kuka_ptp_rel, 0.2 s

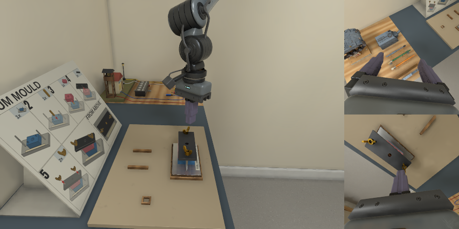R joints 71 54 -104 116 -67 -23 -82, 349 -261 133, 0 0 -100, 77 -64 0, 0. L joints -38 43 38 127 -65 -12 -139, 358 389 248, 57 -35 -74, -64 -75 -14, 94. Torso joints 723. Base. Camera 396 308 432, 2 -89 -45, -100 -3 2

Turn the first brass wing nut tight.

R: PTP_REL {A1 -1.63, A2 -7.27, A3 0.82, A4 0.13, A5 -2.41, A6 -2.30, A7 10.86}
